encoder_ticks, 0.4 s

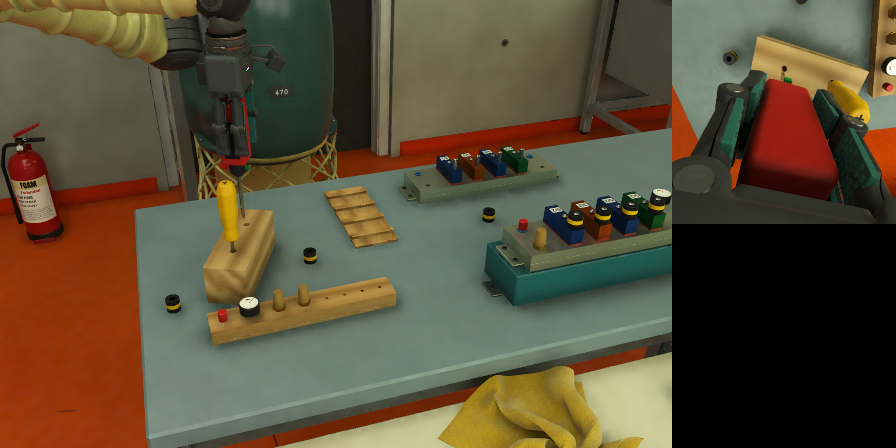R joints 126 46 70 108 115 89 -6, 677 -182 235, 0 0 -100, 89 -45 0, 42. Torso joints 555. Base. Camera 1681 -320 677, -82 25 -52, 30 95 -2
3479,2566,2844,3276,3357,3063,1984,42,555,0,0,2048

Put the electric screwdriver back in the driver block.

3472,2561,2836,3281,3347,3052,1990,32,555,0,0,2048
